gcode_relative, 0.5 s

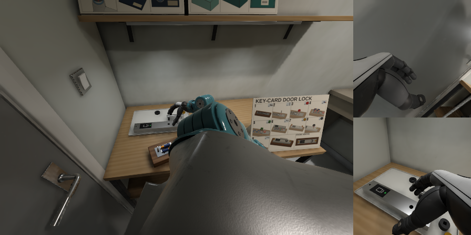R 234 -573 955, 52 30 -80, 50 -86 1, 79, tips 15 -2 125, 23 91 125, 6 91 125. L 117 267 790, 34 -92 -18, -94 -35 -1, 38, tips 15 -20 124, 21 -74 125, 4 -74 125. Base. Head -76 40. Camera 81 -82 1395, 19 -74 -65, -97 -25 0

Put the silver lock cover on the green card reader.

T1 G91 G1 X60.1 Y-28.3 Z-60.4 A3.0 B-5.0 C-8.0 S53.9
T1 M100 (thumb) 1.2 22.0 0.7
T1 M100 (index) 0.0 -11.1 1.0
T1 M100 (middle) 0.0 -11.2 0.0
T2 G91 G1 X0.0 Y0.0 Z0.0 A0.0 B0.0 C0.0 S38.6
